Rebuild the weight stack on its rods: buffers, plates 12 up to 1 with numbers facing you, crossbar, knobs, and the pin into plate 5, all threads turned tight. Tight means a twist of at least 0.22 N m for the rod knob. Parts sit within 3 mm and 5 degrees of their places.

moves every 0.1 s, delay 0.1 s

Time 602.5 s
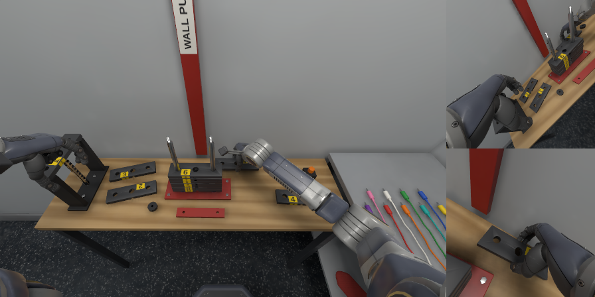C548 R514652370484599502495497600048t515515625i524578625m506578625r490541559l479540554e581611289 L408593315500600500474500404062t515493624i524415626m506415626r490459566l479461559e377550215 E500548

R502445500500482501500e514475515
R501449499500481501500r500501498l500501499e513475514
R501455496500481500500e510477512
R502460494500482500500e509480509
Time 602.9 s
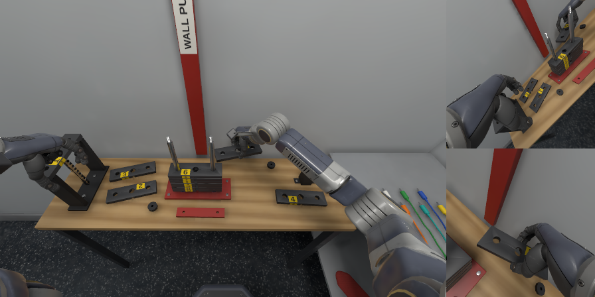C548 R514633370484599498471497596048t514515625i524578625m506578625r490542557l479541552e586603293 L408593315500600500474500404062t515493624i524415626m506415626r490459566l479461559e377550215 E500548

R503468492500482501500e508484506
R504475491500481501500e506487504
R504482489500481500500e505492501
R505488486500482500500e505496499
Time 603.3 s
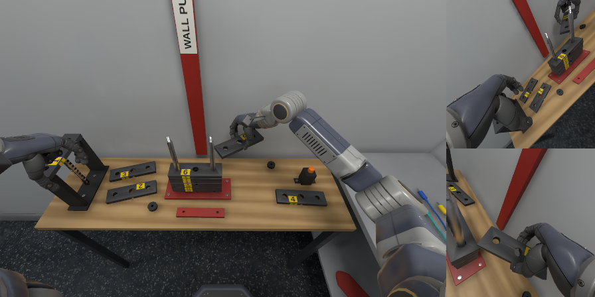C548 R515620367485599494445497584048t514515625i524578625m506579626r490542556l478542551e589596296 L408593315500600500474500404062t515493624i524415626m506415626r490459566l479461559e377550216 E500548

R506495483500482500500e505500497
R506502481500482500500e505503495
R506509479500481500500t505540488r499501500l500500499e504507492
R507515478500481501500e503510490
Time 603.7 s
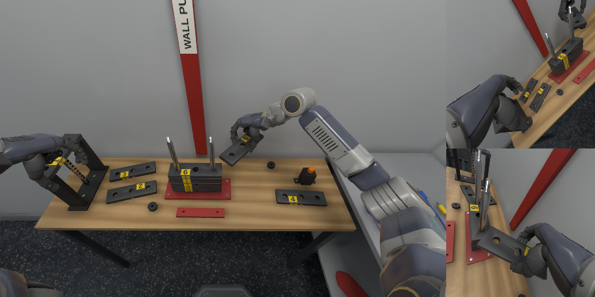C548 R517620359488599490422497562048t515515625i524578625m506578626r490542556l478542551e592597293 L408593315500600500474500404062t515493624i524415626m506415626r490459566l479461559e377550215 E500548

R508522475499482500500e503513487
R509528473499482500500e503515486
R508532471500481500500e502516484
R509535471500481500500e501516483
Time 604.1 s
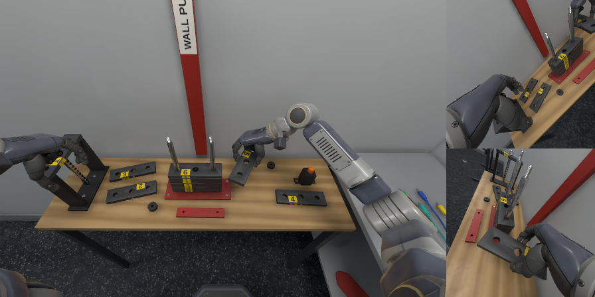C548 R521632349491599486407497537048t515515625i524578625m506578626r489543556l478542551e593604286 L408593315500600500474500404062t515493624i524415626m506415626r490459566l479461559e377550216 E500548

R509536470500481500500e500515484
R509536471500482500500e500514485
R507534475500485500500e499512487
R506531480499488500500e497509491
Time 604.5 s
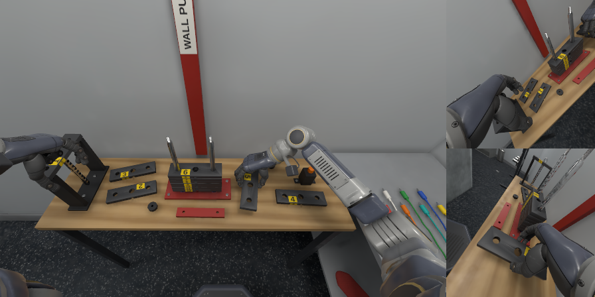C548 R524647337494599485401496513048t515515625i524578625m506578626r489543556l478542551e593610280 L408593315500600500474500404062t515493624i524415626m506415626r490459566l479461559e377550216 E500548

R504524488500492500500e497506495
R502517494e497504497
R501510497500499499500
R501505499
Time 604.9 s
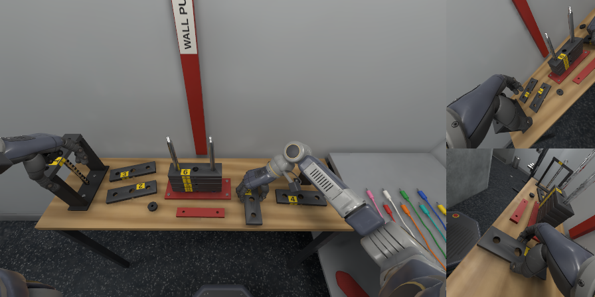C548 R526661331496599484400497501048t515515625i524578626m506578626r489543556l478542551e591614277 L408593315500600500474500404062t515493624i524415626m506415626r490459566l479461559e377550216 E500548

R501501500
hold
R501501499
hold
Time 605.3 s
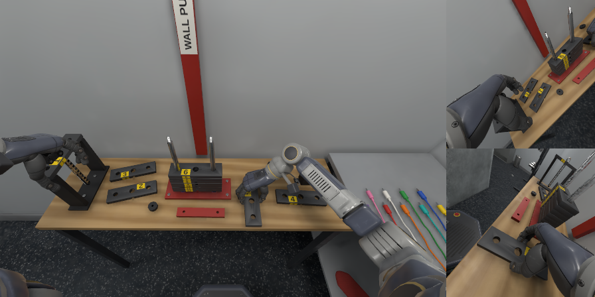C548 R526662332497599484400497500048t516515625i524578626m506578625r489543556l478542551e591614277 L408593315500600500474500404062t515493624i524415626m506415626r490459566l479461559e377550216 E500548

R501503499t503531493i499485498m499485496 L502500499t500502500i500497500m500497500
Rt501511499i500495500m500495499 L509503498500503500500
Rt500499500i500501500m500501500 L519508497501506501500
Rt500498500i500502500m500502500 L531515496501509501500e497503507
Rt500497500i500503500m500503500 L541520495501512501500e496502514
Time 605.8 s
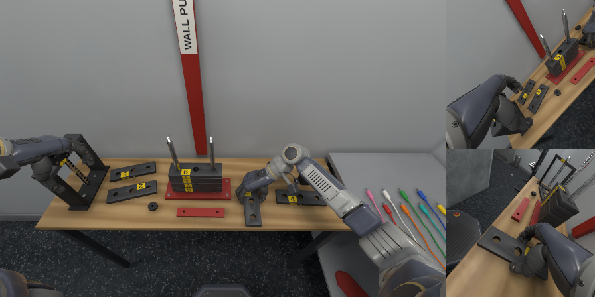C548 R526662332497599484400497500052t516513625i524580626m506580626r489543556l478542551e591614278 L414596315499600501468501405067t515494624i524412626m506412626r490459566l479461559e376551218 E500548

Rt500497500i500504500m500504500 L545521494501514502500e493505518
Rt499491499i500507500m500509500r500498503l501499504 L546522493501514501500e493506524
Ri500503500m500509500r501497504l500499503 L546523494501514501500e493503531
R501499499m500507500r500498506l501498505 L546523495502514501500
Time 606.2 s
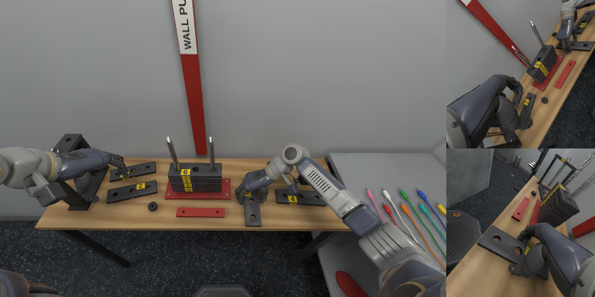C548 R526662332497599484400497500064t516507624i524586626m506586625r490541558l478541553e591614277 L433606312497600502449501414067t515494624i524412626m506412626r490459566l479461559e373553229 E500548

R501490499t499501500m500501500r500499507l501498506 L547522496502514501500
R503479498500502500500t500510501i499498500m500495500r500500505l501499505 L547522498502514501500
R512470496501507500500t501521500i499493500m500489499r500501500l500501500 L546523500502515501500
R522466493501512499500t500501500i500500499m500498500r500500501l500500501 L546523501501515501500
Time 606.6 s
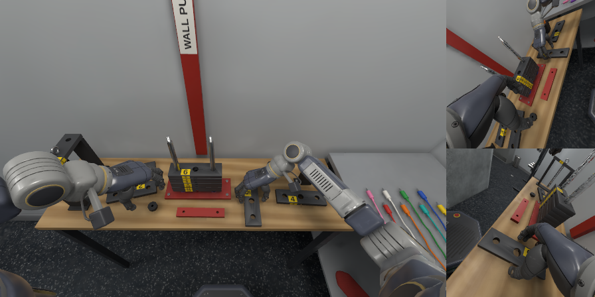C548 R527656331497599484400497503060t515510624i524585626m506587625r490540565l479539559e594613275 L454617311496600506431502428067t515494624i524412626m506412626r490459566l479461559e372559251 E500548

R529467491501516498500i500502500l500500501e520498476 L546522503502514501500e513520560
R531469491501518498500e519498473 L546522505502514500500
R532470490501518499500m500501500e515498473 L546522507502515500500
R532471490502517498500 L545523509502515501500
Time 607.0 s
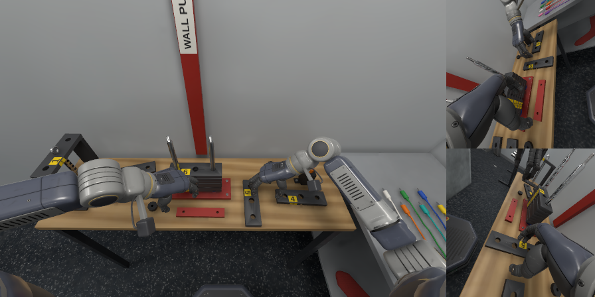C548 R539642328495599487404499528061t515509624i524585626m506586625r490540566l478539559e601613263 L474627314497600508416502445067t515494624i524412626m506412626r490459566l479461559e380568277 E500548

R531471491502517498500 L544523511502514501500
R531470491501518498500 L543522512502514500500
R531470491501518498500 L543521514502515499500
R531470490501518498500 L543521515502515499500e539507534
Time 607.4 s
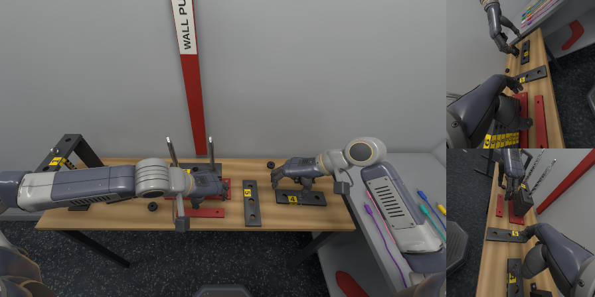C548 R552630325495599491414500550062t515508624i523585626m506586625r490540566l478539559e605612255 L492636318498599511407502463067t515494624i524412626m506412626r490459566l479461559e392574291 E500548

R531470490501518498500 L543521516503514500500e541504532
R531471491501517498500 L542520516503514500500e542505527
R530471491501517499500 L541519516502513499500e542506522
R530470490502518498500 L538518516502512499500
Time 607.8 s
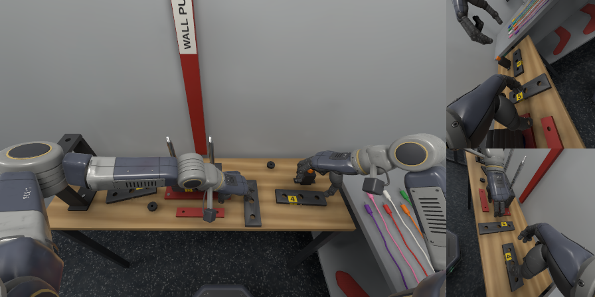C548 R567616321496600495433501574062t515508624i523585626m506586625r490540566l478539559e610608246 L513648326500599514401502488067t515494624i524412626m506412626r490459566l479461559e415578308 E500548

R530470490502518498500e513485488 L529514512502510499500
R530470491501518498500 L518508507501507499500
R529470491501517498500 L508503503
R528471491501517498500
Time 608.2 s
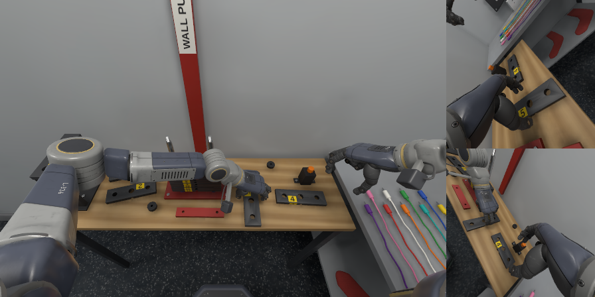C548 R581602317498600498457501590062t515508624i523585626m506586625r490540566l478539559e615601240 L525653331503599516400503501067t515494624i524412626m506412626r490459566l479461559e424581311 E500548

R522477492501514499500
R516484494501509499500
R508492497500504499500
hold
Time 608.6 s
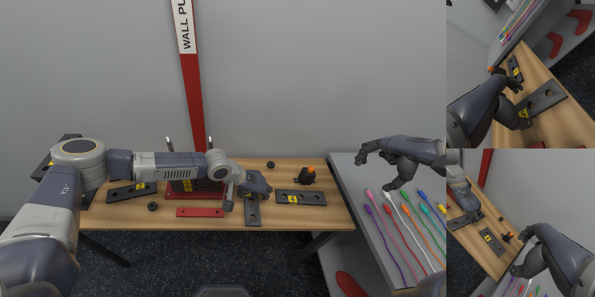C548 R591593314499600500474500596062t515508624i523585626m506586625r490540566l478539559e617597238 L525653331503599516400503501067t515494624i524412626m506412626r490459566l479461559e424581311 E500548

hold
hold
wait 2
R498499499
L499500500
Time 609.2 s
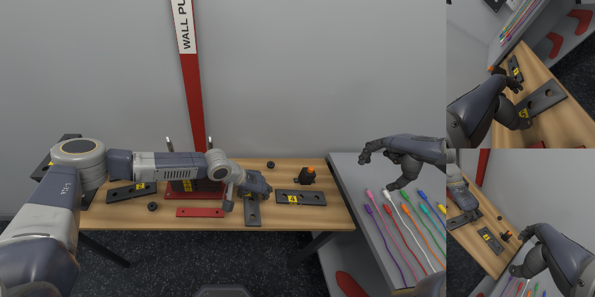C548 R591593314499600500474500596062t515508624i523585626m506586625r490540566l478539559e617596239 L525653331503599516400503501067t515494624i524412626m506412626r490459566l479461559e424581311 E500548

R498499499
hold
L499499499
hold
L499502499501501500500
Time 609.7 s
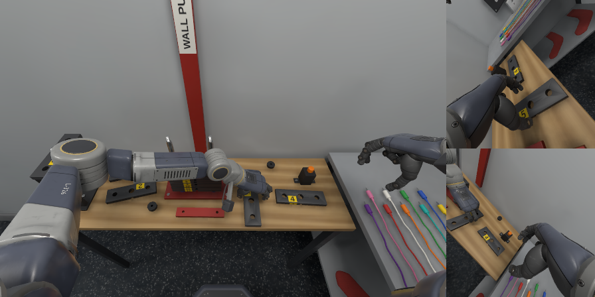C548 R590593314499600500474500596062t515508624i523585626m506586625r490540566l478539559e617596239 L525653331503599516400503501067t515494624i524412626m506412626r490459566l479461559e424581311 E500548

L499508499
L499513499500501500500
L499514499e504507499
L499514499500501500500e504506499
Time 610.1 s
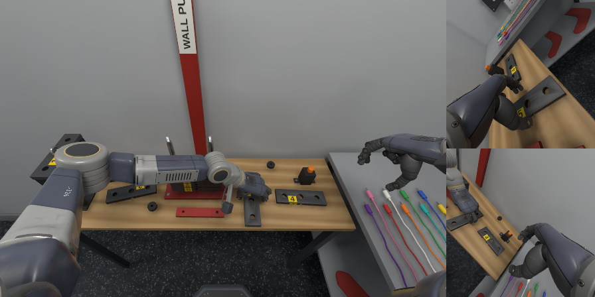C548 R591593314499600500474500596062t515508624i523585626m506586625r490540566l478539559e617596239 L525658331503599516400503502067t515494624i524412626m506412626r490459566l479461559e425584310 E500548

L499512499
L499508499
L499503499
hold
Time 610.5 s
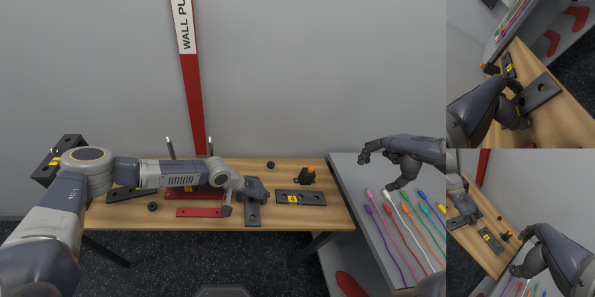C548 R591594314499600500474500596062t515508624i523585626m506586625r490540566l478539559e617597239 L525662332503599516400503503067t515494624i524412626m506412626r490459566l479461559e426586310 E500548

hold
Lt500492500i500507500m500508500
Lt500488500i500511500m500512500
Li500511500m500512500
Lt501489500i500499500m500500499
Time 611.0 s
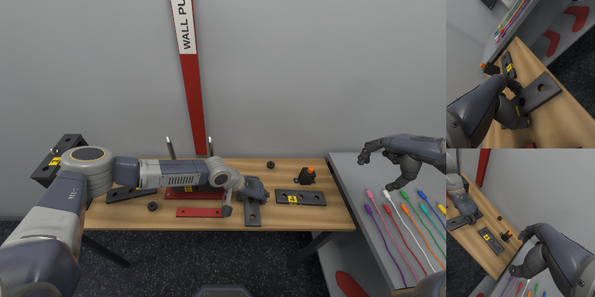C548 R590594314499600500474500596062t515508624i523585626m506586625r490540566l478539559e617597239 L525662332503599516400503503052t514487625i524419626m506419626r490459566l479461559e426586310 E500548

L499500499t501494499i499502499m500503498
Lt502480496i499510498m500511497r500500498l500500498
Lt503467491i498519497m499519495r500500497
Lt504464490i499520497m499520495r500500497l501500497
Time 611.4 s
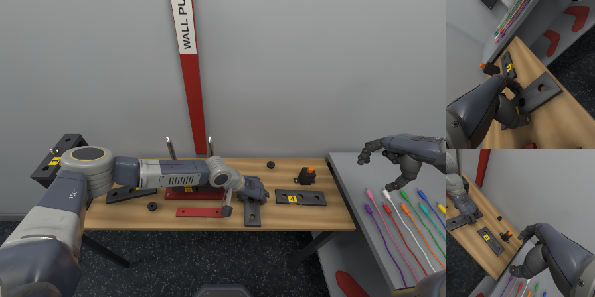C548 R591594314499600500474500596062t515508624i523585626m506586625r490540566l478539559e617597239 L525662332503599516400502503049t515485624i524420625m506420625r490459565l479461558e426586310 E500548

L500496499t504462489i498521496m499521494r500500497
L499490499r500500497l501499498
L499480499500499499500r500500497l500500498
L499467498501497499500t503461488i499520496r500500497l500500498
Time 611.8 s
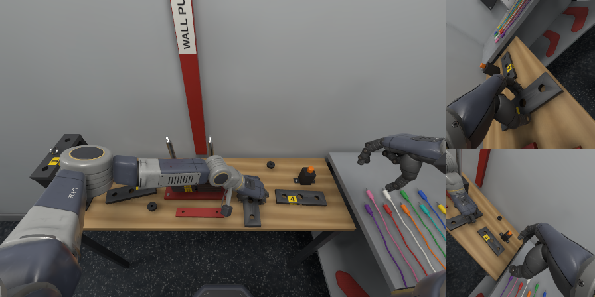C548 R590594314499600500474500596062t515508624i523585626m506586625r490540566l478539559e617596238 L524661331502599516400502503048t516485625i523421625m506422625r490460561l479460555e426585310 E500548

L497455495501492499500e492473505
L494450493500487500500t501460488m500519495r500499497l500499498e489469504
L492450492500484500500e490472502
L492450491500482500500e490479500
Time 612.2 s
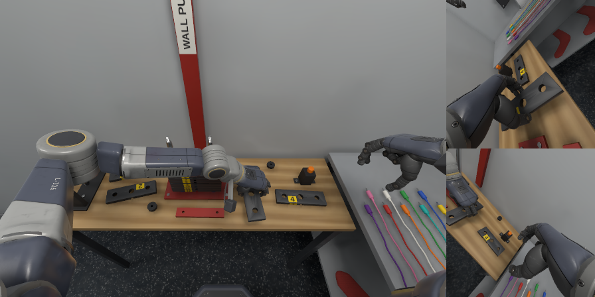C548 R590594314499600500474500596062t515508624i523585626m506586625r490540566l478539559e617597238 L523643329500599517401502488048t515485625i524422625m506422625r490459558l479460553e422575311 E500548

L492451491499482500500t502461488r499499499l500499499e493481500
L492451491499482500500e498479501
R499499498 L492451492500481500500e501476502
L493452491500482500500t503461488i498519496m499520494r500498499l500500499e505470502
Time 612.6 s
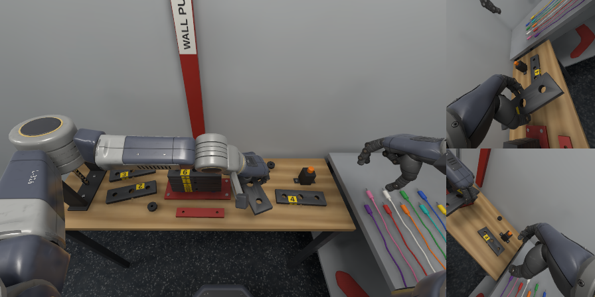C548 R591594314499600500474500596062t515508624i523585626m506586625r490540566l478539559e617597238 L519619326496599516409503458048t514485625i524422625m506421626r490458556l478458552e418564311 E500548

L493452491500482500500e507470502
L492451491500482500500e508470501
L492452491499482501500e509470501
L492452492500482501500e511468500
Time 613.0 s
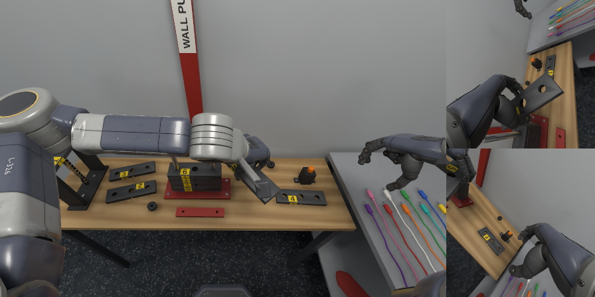C548 R591593314499600500474500596062t515508624i523585626m506586625r490540566l478539559e617597238 L515599323492599514424503435048t514485624i524421625m506421626r490457556l478458551e421551312 E500548

L489457495500482500500e508471497
L485463500500482500500e503475495
L479473506500482500500e496482494
L473483513500482500500e489489493
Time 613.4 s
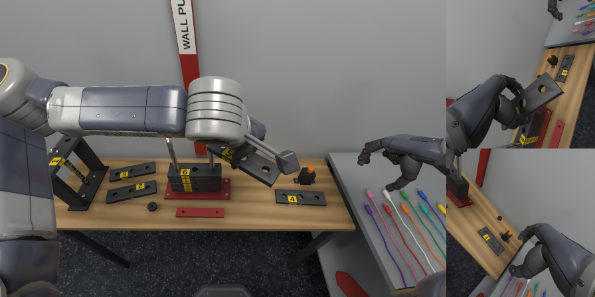C548 R590594314499600500474500596062t515508624i523585626m506586625r490540566l478539559e617597238 L510585322489599512442503418048t514485624i524422625m506421626r490457556l478458551e423542311 E500548

L467491519499482501500e483494492
L463497523500482501500e480498491
L461501525500482500500e478501490
L461502525500482500500e479502490
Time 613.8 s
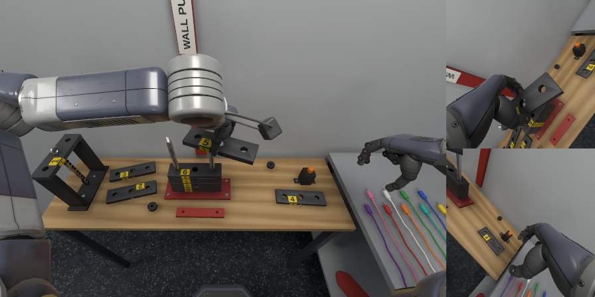C548 R590594314499600500474500596062t515508624i523585626m506586625r490540566l478539559e617597238 L496583331486599508467503406048t514485624i524422625m506421626r490457556l478458551e416539307 E500548

L463501524500483500500e482501490
L465501522501484501500e486501492
L471500518501486501500e489500494
L480498512500491500500e493501496
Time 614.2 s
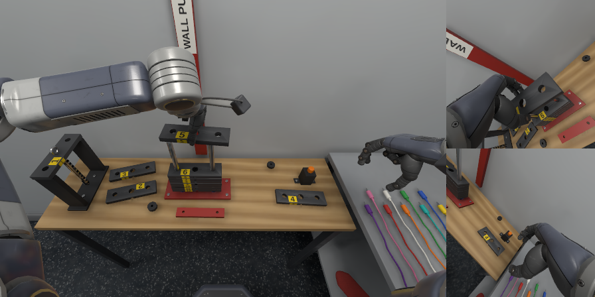C548 R591593314499600500474500596062t515508624i523585626m506586625r490540566l478539559e617597238 L480585342484599504492503400048t514485624i524421625m506421626r490457556l478458551e408540303 E500548

L488497507500495500500e496500497
Le499499499
hold
hold
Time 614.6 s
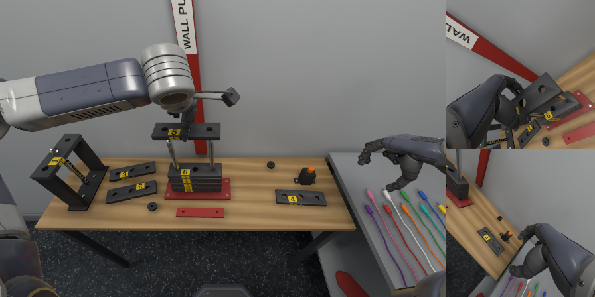C548 R591594314499600500474500596062t515508624i523585626m506586625r490540566l478539559e617597238 L475586345484599502499502400048t514485624i524421625m506421626r490457556l478458551e406540301 E500548

L500497498
hold
hold
hold
